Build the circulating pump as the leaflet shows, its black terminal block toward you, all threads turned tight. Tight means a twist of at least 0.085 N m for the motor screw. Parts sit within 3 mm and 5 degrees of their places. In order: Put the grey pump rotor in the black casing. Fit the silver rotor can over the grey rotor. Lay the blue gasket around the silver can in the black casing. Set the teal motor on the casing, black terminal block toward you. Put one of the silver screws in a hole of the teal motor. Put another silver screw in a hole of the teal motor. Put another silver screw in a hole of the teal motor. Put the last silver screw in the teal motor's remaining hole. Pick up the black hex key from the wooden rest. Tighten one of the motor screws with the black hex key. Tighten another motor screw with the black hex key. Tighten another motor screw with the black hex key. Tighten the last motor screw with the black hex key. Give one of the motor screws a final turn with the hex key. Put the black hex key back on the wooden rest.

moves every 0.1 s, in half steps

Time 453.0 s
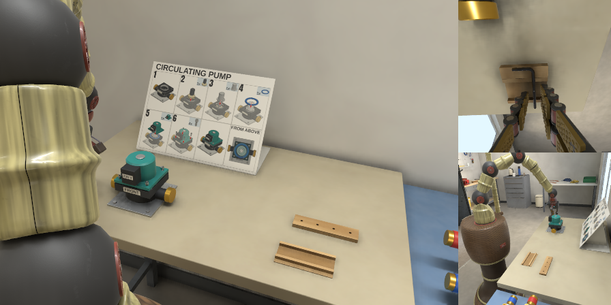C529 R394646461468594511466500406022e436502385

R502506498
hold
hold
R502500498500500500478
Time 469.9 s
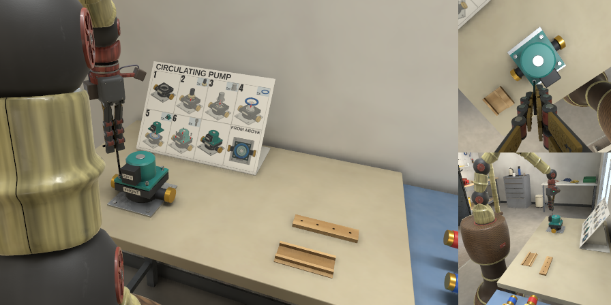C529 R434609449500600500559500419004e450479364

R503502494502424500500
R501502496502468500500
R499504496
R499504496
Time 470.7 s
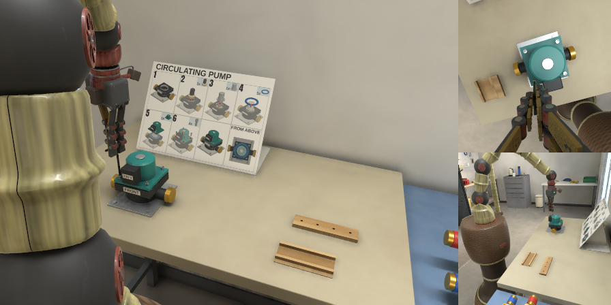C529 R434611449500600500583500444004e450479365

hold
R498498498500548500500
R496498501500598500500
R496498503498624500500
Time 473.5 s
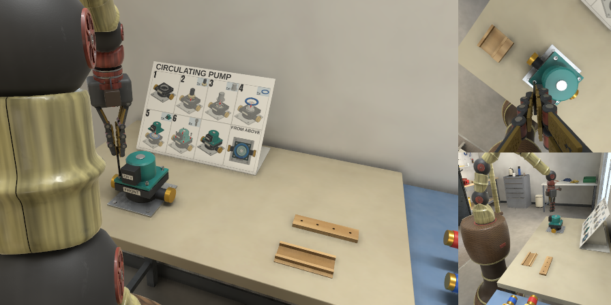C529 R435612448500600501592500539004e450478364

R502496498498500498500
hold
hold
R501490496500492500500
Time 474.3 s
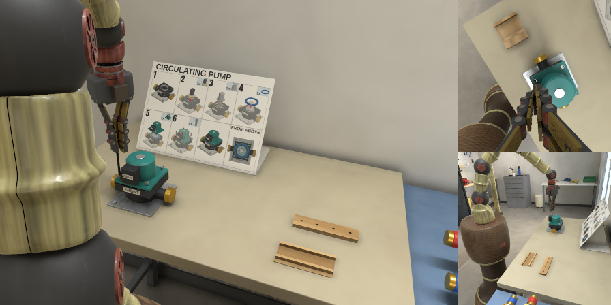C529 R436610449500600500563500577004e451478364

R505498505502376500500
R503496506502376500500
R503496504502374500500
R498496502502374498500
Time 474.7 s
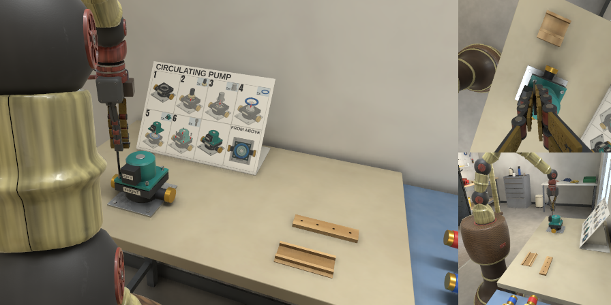C529 R437610450500600500482500598004e451479365

R498496502502374498500
R497496505500376500500
R496496503500376500500
R494496503500374500500
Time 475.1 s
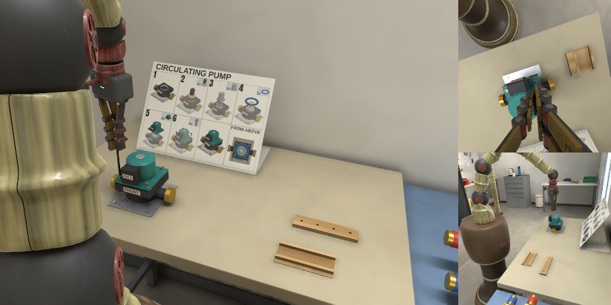C529 R436610452500600500413500550004e450479366

R492496499502374500500
R492496497502374500500
R493496495502376500500
R495496495502374500500
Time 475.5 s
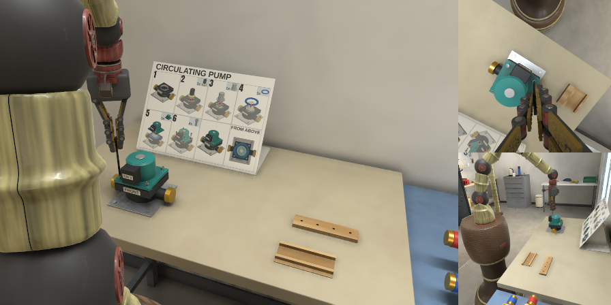C529 R434610452500600500406500465004e450479366

R495496493500374500500
R495496491500374498500
R495496491502376498500
R497496490502376500500
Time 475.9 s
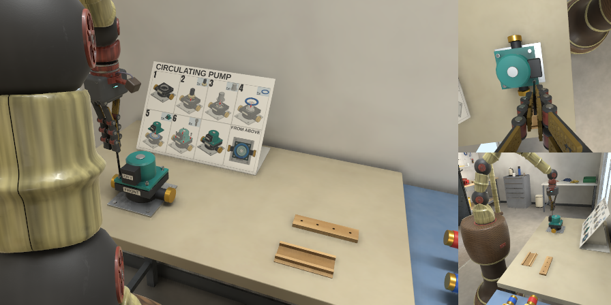C529 R433610451500600500466500406004e449479365

R499496490502374500500
R503496490500374500500
R503498490500374500500
R505498491500376500500
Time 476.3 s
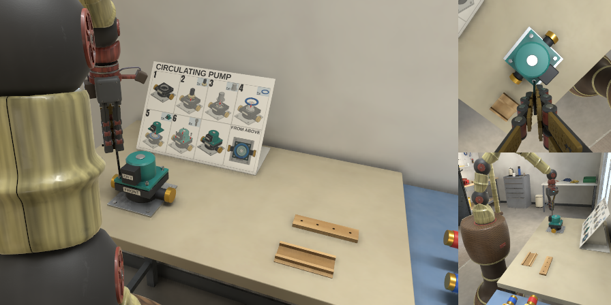C529 R433610449500600500541500409004e450479365

R505500491502382500500
R503500494502422500500
R501502496
R502502498
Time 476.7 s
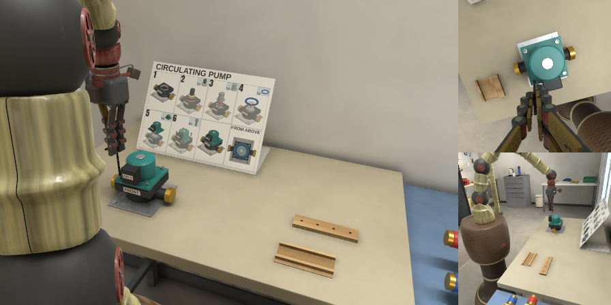C529 R434611449500600500583500444004e450479364

R502506498500500500500
hold
hold
hold
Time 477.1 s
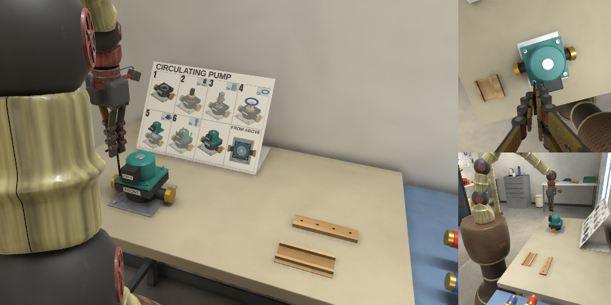C529 R434612449500600500583500444004e450479365

R498496498500548500500
R496496501500598500500
R496496503498624500500
R499496504498626500500
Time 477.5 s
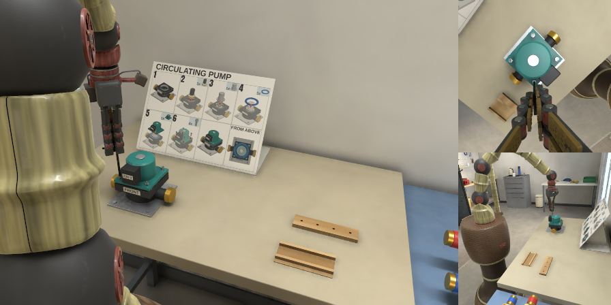C529 R433612450500600500533500406004e449479365

R501496504498628500500
R501496504500628500500
R502496502500626500500
R504496501500626500500
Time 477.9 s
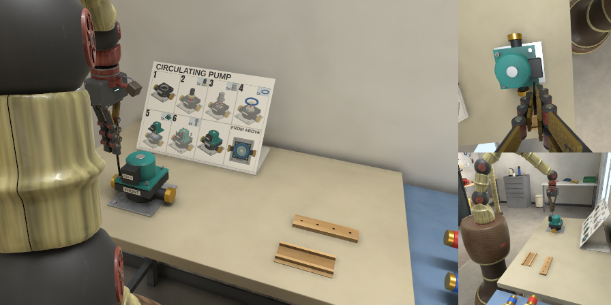C529 R433612451500600500448500414004e449480366

R506496501498626500500
R508496501498628500500
R508496499498628500500
R508496497498628500500
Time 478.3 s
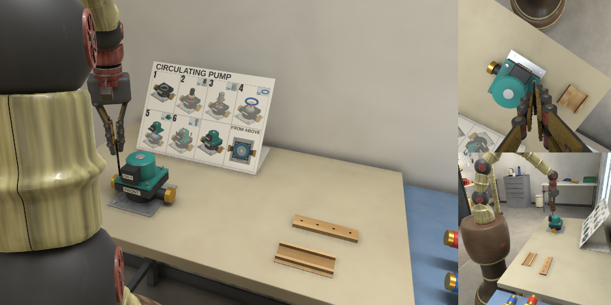C529 R434612452500600500403500475004e450480367

R509496495498626500500
R509498495498626500500
R507496493498628500500
R507496491498628500500
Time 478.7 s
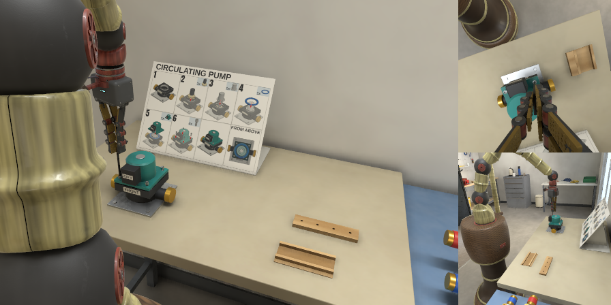C529 R436612451500600500426500568004e450480366

R505496489498626500500
R505496489498626500500
R503496490498628500500
R500496488498628500500
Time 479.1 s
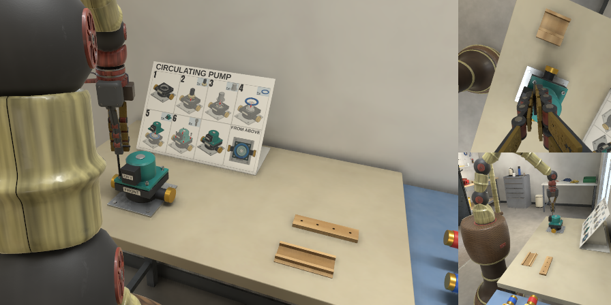C529 R436612450500600500506500600004e451480365

R498496488498626500500
R498496488498626500500
R497496490498628500500
R495496493498620500500
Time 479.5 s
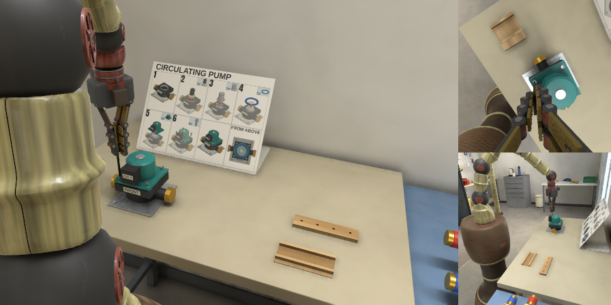C529 R436612449500600500574500567004e451479364

R497496494498578500500
hold
hold
hold
R501488496500494498500
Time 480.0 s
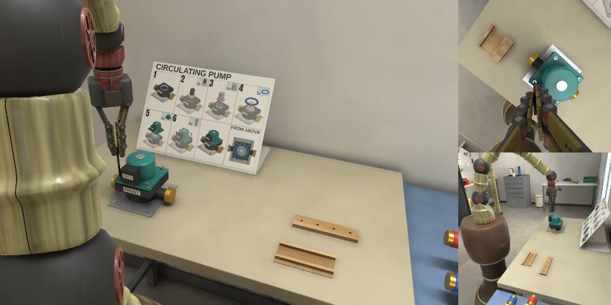C529 R435612448499600500592500539004e451479364

R501482496500480498500
R504482497500440498500
R504492501500402500500
R505498505500380500500
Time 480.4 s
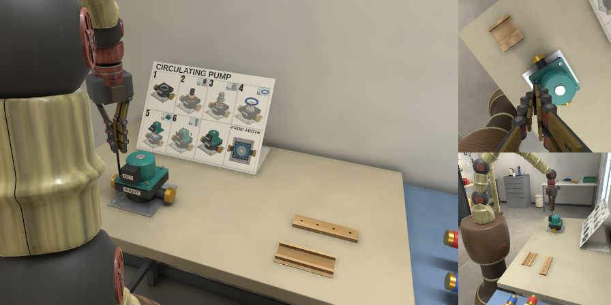C529 R436610449500600500571500570004e451479364

R505498505500376500500
R503496504502374500500
R501494504502374500500
R498494502502376500500
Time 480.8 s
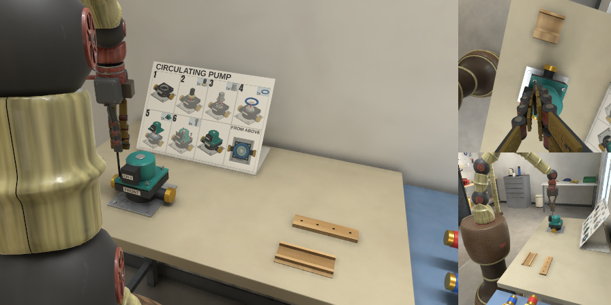C529 R437610450500600500492500600004e451479365

R499496504500376500500
R497498505500374500500
R497496505502374500500
R494496501502374500500
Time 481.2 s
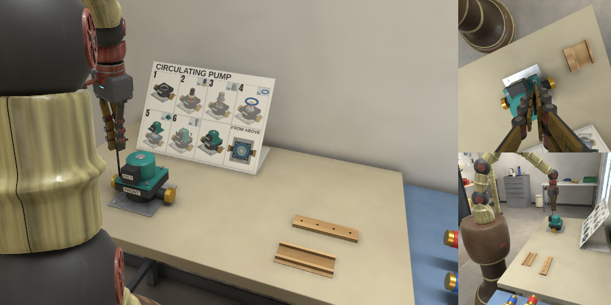C529 R436610451500600500426500567004e450480366

R494496497502376500500
R494496497502376498500
R494496497502374498500
R493496495500374500500
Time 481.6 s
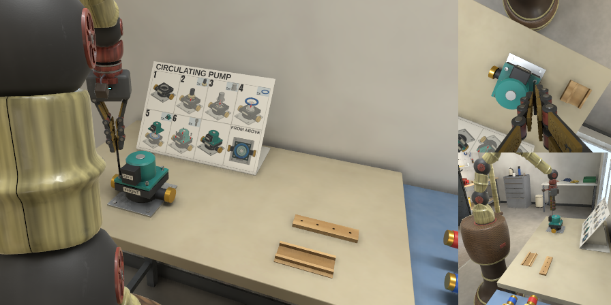C529 R434610452500600500403500476004e450480366

R493496493500374500500
R495496491502374500500
R497496490502374500500
R498496488502376500500
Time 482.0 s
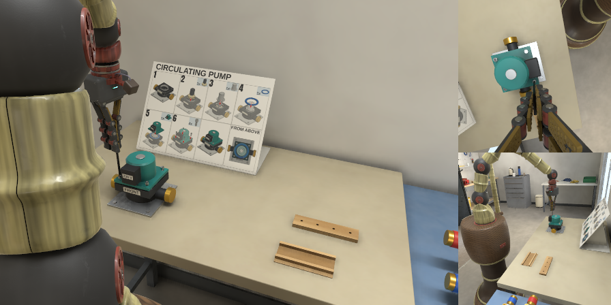C529 R433610451500600500456500410004e450480365

R499496490502376498500
R501496490502374498500
R503496492500374498500
R505498491500374500500
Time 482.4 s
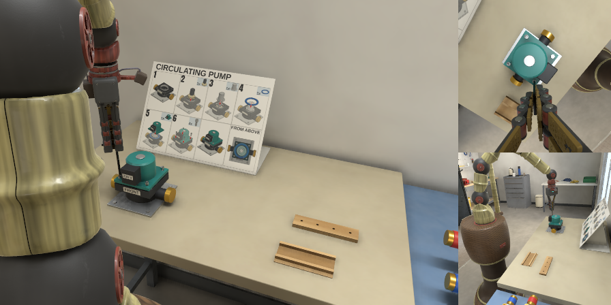C529 R433610449500600500531500405004e450479364

R505500491500382500500
R503502494500424500500
R501502496500468500500
R499504496
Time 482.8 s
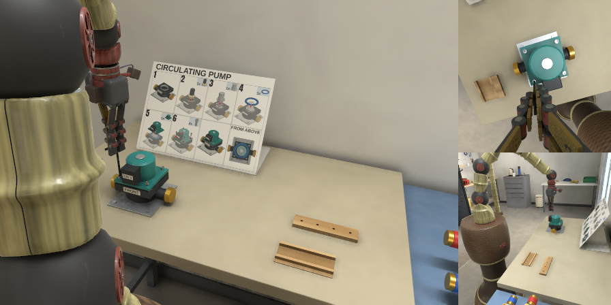C529 R434611449500600499583500444004e450480364

R499506496
hold
hold
hold
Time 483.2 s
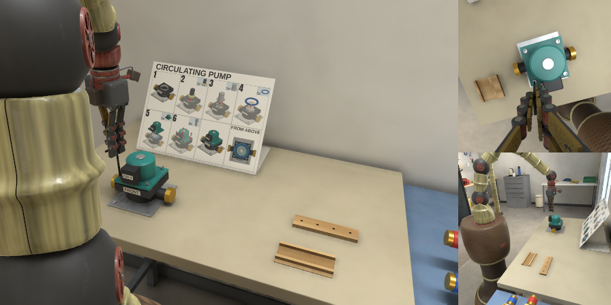C529 R434612449500600500583500445004e450480364

R500496498500548500500
R498496500500598500500
R496496503500624500500
R499496504498626500500
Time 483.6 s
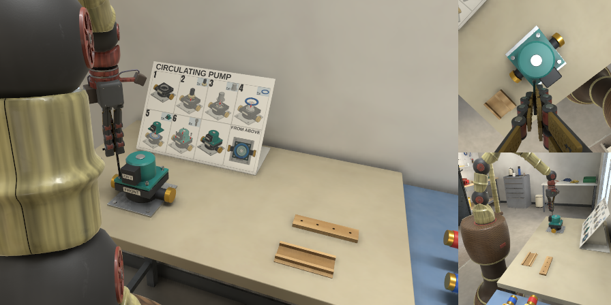C529 R433612449500600500543500410004e449480365

R501496504498628502500
R503496504500628502500
R503496504500626500500
R505496503498626500500
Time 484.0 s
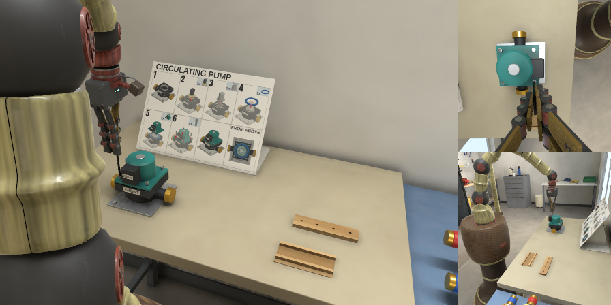C529 R433612451499600501458500409004e449481366

R506498501498626500500
R508498501498628500500
R508498499498628500500
R508496497498626500500
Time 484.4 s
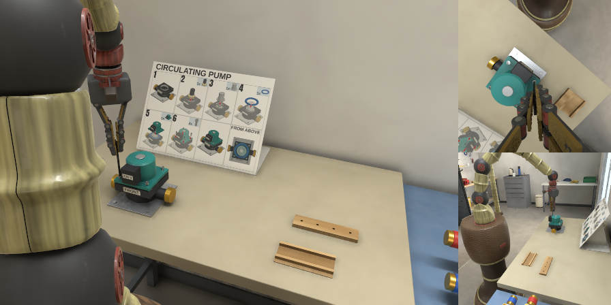C529 R434612452499600500403500475004e450481366

R507496495498626500500
R507496493498626500500
R507496491498628500500
R507496491498628500500
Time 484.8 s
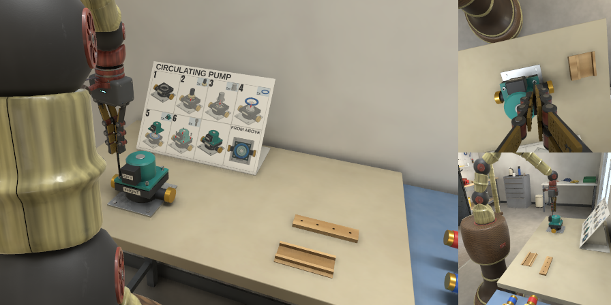C529 R436612452500600500413500549004e450481366

R505496489498628500500
R505496489498626502500
R503496490498626502500
R501496490498626502500
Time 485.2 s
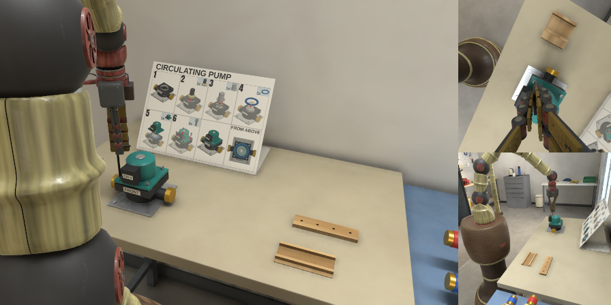C529 R437612450500600500494499600004e451480365

R499496490498626500500
R497496490498626500500
R497496490498628500500
R495496491498620500500
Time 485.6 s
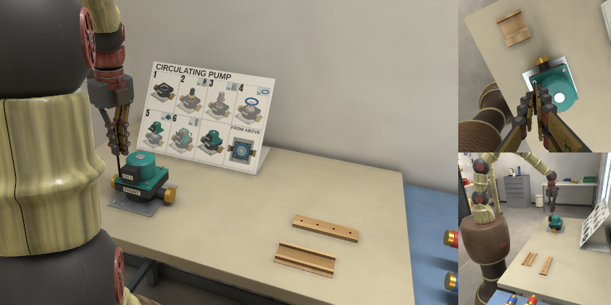C529 R436612449500600500573500568004e451480364

R497496492498578500500
R499496494500532500500
hold
Re495496523
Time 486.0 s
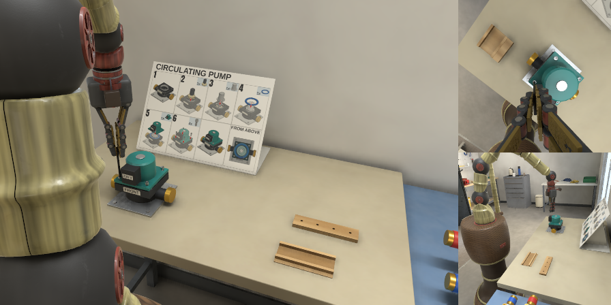C529 R435612448500600501592500539004e450480364

Re495496525
R501496496498500500500
Re495500521
hold
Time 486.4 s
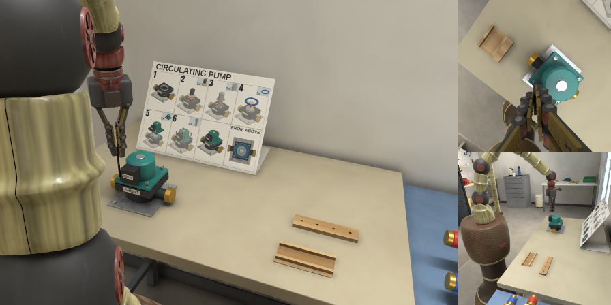C529 R435612448500600500592500539004e450479364

hold
hold
R501490496498492498500
R502482498500478498500
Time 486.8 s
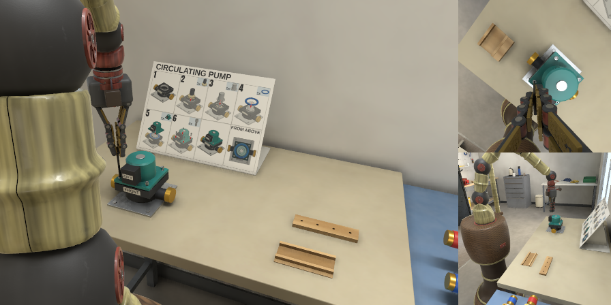C529 R436611448500600500591500542004e450479364

R504482499500440500500
R504490501500402500500
R505496503500380500500
R505498505500376500500
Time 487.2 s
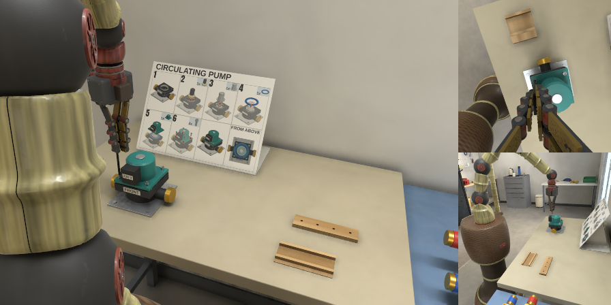C529 R436610449500600500545500589004e451478365

R503498504502376500500
R501496504502374500500
R499494504502374500500
R499496504502374500500
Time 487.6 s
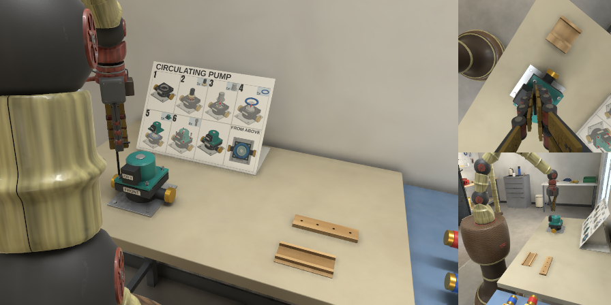C529 R436610451500600500470500596004e451479365

R496498503502376500500
R496496503502376498500
R494494501500374498500
R494496499500374498500
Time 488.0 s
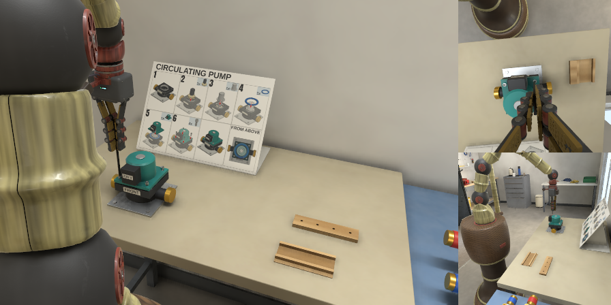C529 R435610452500600500404501529004e450480366

R492496497500374500500
R494496497502374500500
R493496495502374500500
R495496493502376500500
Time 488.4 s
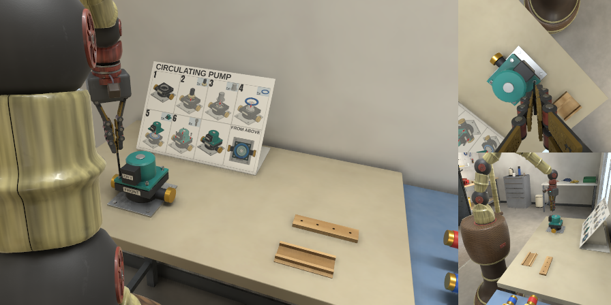C529 R434610451500600500417500445004e450480366

R495496491500376500500
R495496491500374500500
R497496490500374500500
R499496490502374500500
